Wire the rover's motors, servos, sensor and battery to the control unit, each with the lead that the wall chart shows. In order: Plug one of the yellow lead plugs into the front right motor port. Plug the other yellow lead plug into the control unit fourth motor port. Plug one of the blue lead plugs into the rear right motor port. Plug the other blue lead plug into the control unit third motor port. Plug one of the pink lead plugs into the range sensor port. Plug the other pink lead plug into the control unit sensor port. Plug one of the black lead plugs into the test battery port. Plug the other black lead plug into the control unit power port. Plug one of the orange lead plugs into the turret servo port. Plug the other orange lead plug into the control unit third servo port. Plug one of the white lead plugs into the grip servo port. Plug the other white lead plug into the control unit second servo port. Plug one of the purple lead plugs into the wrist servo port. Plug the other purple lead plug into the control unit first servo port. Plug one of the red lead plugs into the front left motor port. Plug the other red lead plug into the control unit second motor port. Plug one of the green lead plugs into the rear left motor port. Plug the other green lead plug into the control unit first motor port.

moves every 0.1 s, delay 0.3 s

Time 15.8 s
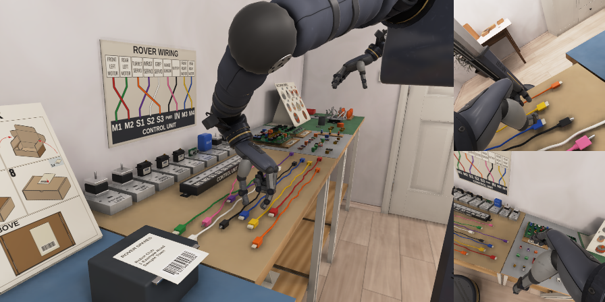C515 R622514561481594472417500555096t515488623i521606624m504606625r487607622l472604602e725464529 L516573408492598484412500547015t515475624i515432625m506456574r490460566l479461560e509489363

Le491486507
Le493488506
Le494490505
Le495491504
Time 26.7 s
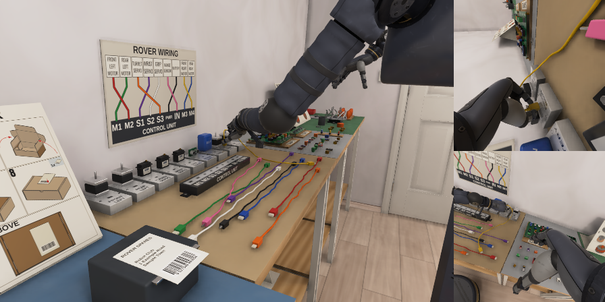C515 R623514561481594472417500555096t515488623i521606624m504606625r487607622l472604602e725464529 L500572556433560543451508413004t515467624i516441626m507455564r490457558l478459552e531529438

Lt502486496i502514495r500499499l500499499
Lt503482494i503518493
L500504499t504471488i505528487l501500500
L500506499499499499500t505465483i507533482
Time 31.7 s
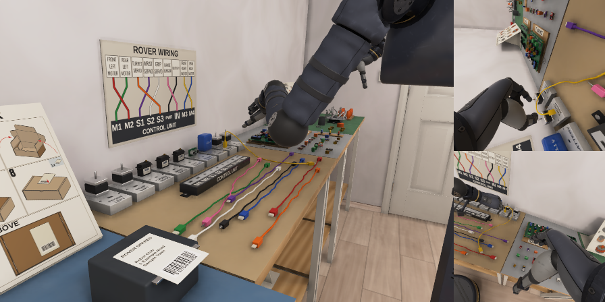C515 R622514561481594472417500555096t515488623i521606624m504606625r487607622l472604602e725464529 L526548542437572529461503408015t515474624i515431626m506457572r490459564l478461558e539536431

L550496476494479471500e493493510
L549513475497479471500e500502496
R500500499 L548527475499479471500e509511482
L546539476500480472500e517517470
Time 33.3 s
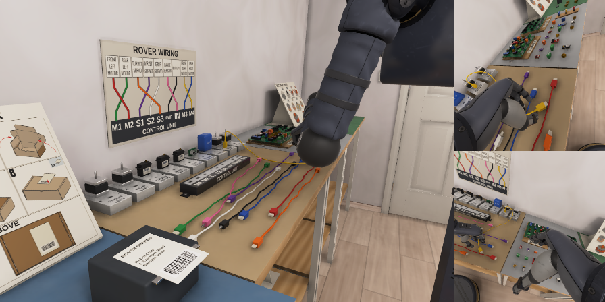C515 R622514561481594472417500555096t515488623i521606624m504606625r487607622l472604602e725464529 L576573517517598505528500404015t515474624i515431626m506457574r490459566l479461559e551543416

L498510501508497478500
L498513501508496478500
L499513501507497481500
L500515500505498487500
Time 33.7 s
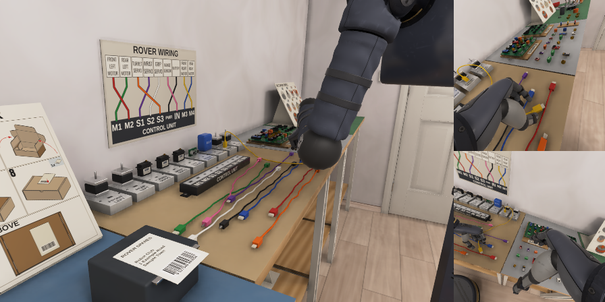C515 R622514561481594472417500555096t515488623i521606624m504606625r487607622l472604602e725464529 L576575518537592512531500405015t515474624i515431626m506457574r490459566l479461559e550543412

L499516500503498492500
L500511500
hold
L500501500500500500500
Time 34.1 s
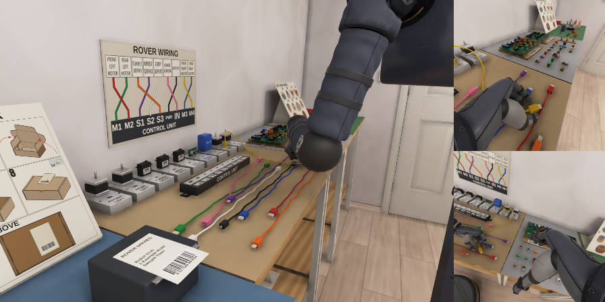C515 R622514561481594472417500555096t515488623i521606624m504606625r487607622l472604602e725464529 L577582519558579522535500406015t515474624i515431626m506457574r490459566l479461559e548542406

hold
hold
Lt500496500i500505500
L501501500i500506500
Lt499495500i500506500
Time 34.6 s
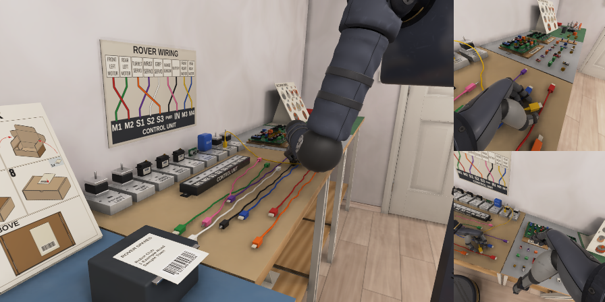C515 R622514561481594472417500555096t515488623i521606624m504606625r487607622l472604602e725464529 L577583519559578522536500407015t516475624i515431626m506457574r490459566l479461559e548542405

Lt499496500i500506500
Lt499496500i500506500
Lt500496500i501506500
Lt500498500i501504499
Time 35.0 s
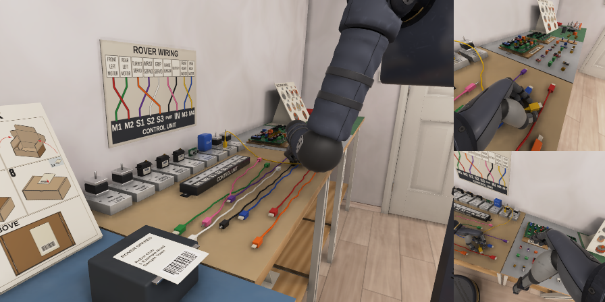C515 R622514561481594472417500555096t515488623i521606624m504606625r487607622l472604602e725464529 L577583519558578522536500407008t515470624i515438626m506457574r490459566l479461559e549542405

Lt500493498i501509497m500500498r500500499l500500499
Lt501485495i503516494m500500497r500500497l500500497
Lt501483495i503517494m500500497
Lt500486496i502515495m500500497r500500497l501500498
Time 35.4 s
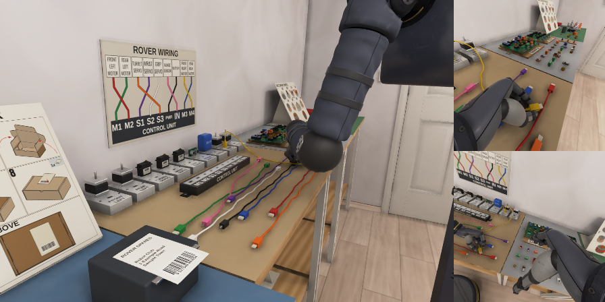C515 R622514561481594472417500555096t515488623i521606624m504606625r487607622l472604602e725464529 L577583519558578522536500407005t515469625i516441626m506457574r490459566l479461559e549542405

Lt500488497i501513496m500500497r500500497l501499498
Lt500489497i501512496m500500497l501499498
Lt500491498i502510497m500500497r500500497l500500498
Lt500489497i502512496m500500497l500500498
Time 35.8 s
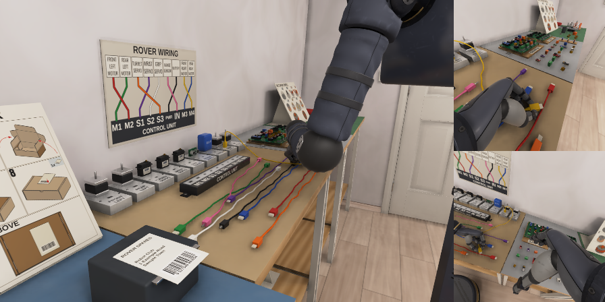C515 R622514561481594472417500555096t515488623i521606624m504606625r487607622l472604602e725464529 L577583519558578522536500407003t515468624i516442626m506457570r490459562l479460556e549542405

Lt500487496i502514495m500500497r499499497l500500498
L500499500t501486496i503515495m500500497l500499498
L500494500t501485495i503516494
L500487500t501486496i502515495m500499498r500499498l500499499
L500479500t501491498i501510497
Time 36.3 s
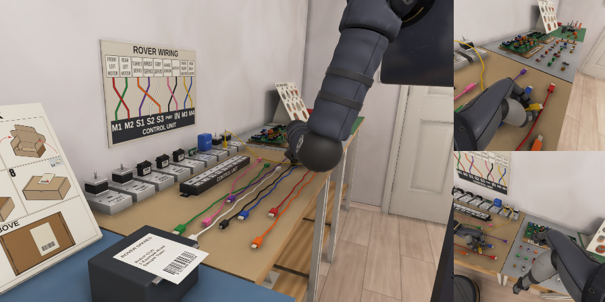C515 R622514561481594472417500555096t515488623i521606624m504606625r487607622l472604602e725464529 L577583519559578522536500407004t515468625i516442626m507456566r490459558l479460553e549542405

L500475500t501492498i501509497r500499500
L500483500m500500501l500500501
Lr500500501
L500499500
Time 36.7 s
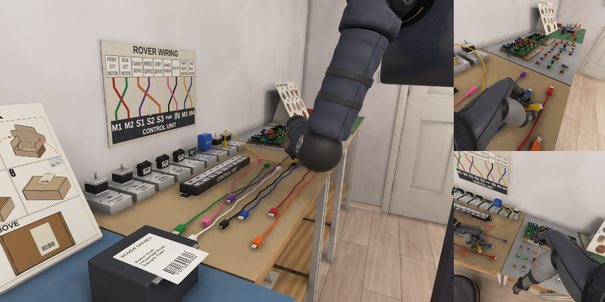C515 R622514561481594472417500555096t515488623i521606624m504606625r487607622l472604602e725464529 L577576519558578522536500407005t515468625i516442626m507455563r490458556l478458551e548542405

hold
L500498500
L500488500
L498475500500501501500
L489464501499504507500
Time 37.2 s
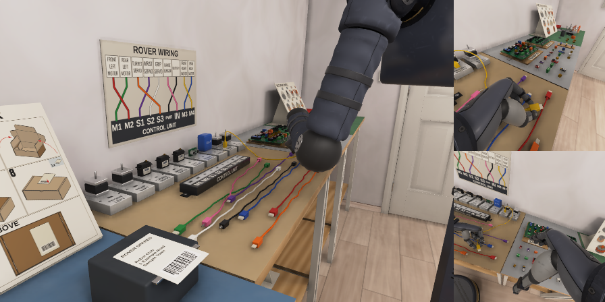C515 R622514561481594472417500555096t515488623i521606624m504606625r487607622l472604602e725464529 L577573519558578522536500407005t515468625i516442626m507456564r490458557l478458552e548542405

L478458502498509515500t501490497m500500501
L468457503496513524500t501489497i502511497
L462459503495515529500t501488497i502513496m500500499r500499499l501500499
L458463503496516531500t501487496i502514495
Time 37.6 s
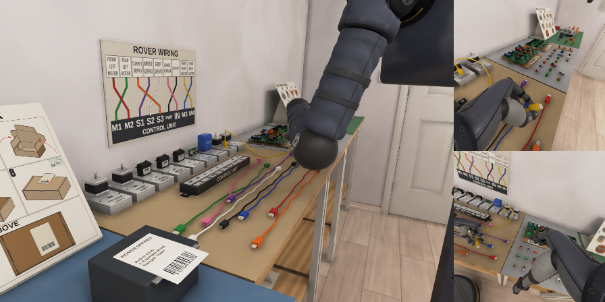C515 R622514561481594472417500555096t515488623i521606624m504606625r487607622l472604602e725464529 L575564519556580521534501406005t515468625i516442626m507456564r490458557l478458552e545541407

L458468502497517531500t501485495i502515494l500500499
L458475501499516532500t501486496i502514495m500499499
L457482500502516532500t501490497i502509497
L457491499505516531500t501491498i501508498
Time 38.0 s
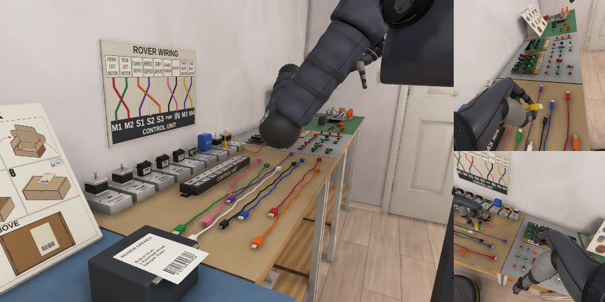C515 R622514561481594472417500555096t515488623i521606624m504606625r487607622l472604602e725464529 L556546520518598507509505401004t515468625i516443626m507456564r490457557l479458551e523528423

L457498499508515530500m500501501r500500501l501500501
L457507498510515530500t501490497i501511496
L457515498512515530500t501489497i502513496r499500500
L458528498512514528500t501487496i502514495m500500499l500500499
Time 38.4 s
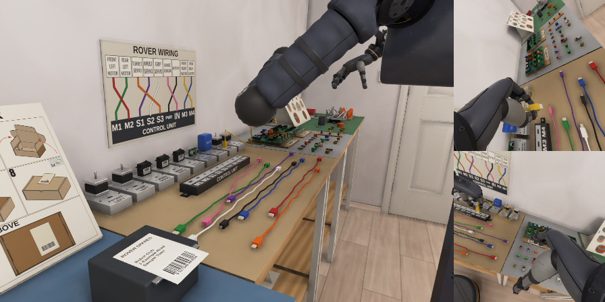C515 R622514561481594472417500555096t515488623i521606624m504606625r487607622l472604602e725464529 L538540520479597510486507401005t515468625i516442626m507455563r490457556l478458551e514521422

L463540498511513525500t502485496i503514495r500500499
L477548498508509516500t502484495i503516494
L491549499504504507500t502483495
L499541500t502486496i502514495
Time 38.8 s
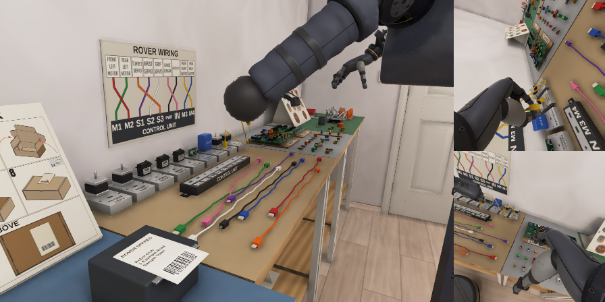C515 R622514561481594472417500555096t515488623i521606624m504606625r487607622l472604602e725464529 L517547521442574535459510410004t515468625i516442626m507456563r489457557l478458551e510517405

L501530500500500500500t502490498i501510497m500499500r500499499
L500518500t501491498i500508497
L500510500m500500501r500500501l500500501
Le499499501
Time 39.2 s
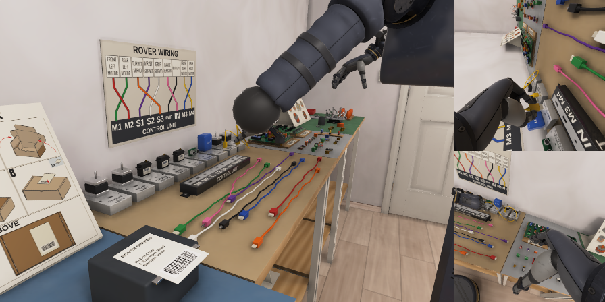C515 R622514561481594472417500555096t515488623i521606624m504606625r487607622l472604602e725464529 L512565521437565542452510413004t515468625i517443626m507455563r490457556l478458551e516523402

L500501499m500501502r500501501
hold
hold
hold
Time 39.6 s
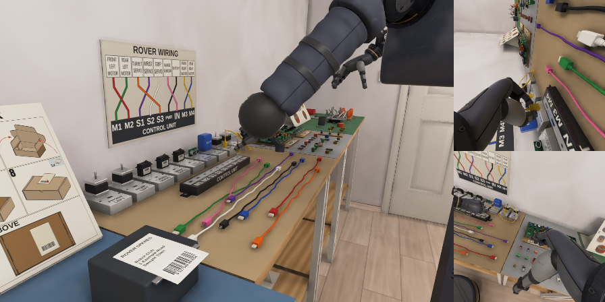C515 R622514561481594472417500555096t515488623i521606624m504606625r487607622l472604602e725464529 L512569521437565542452510413005t515468625i516442626m507455564r490457557l478458552e516524403

L500503500499500500500
L500506500498499501500
L500506500
L500505500
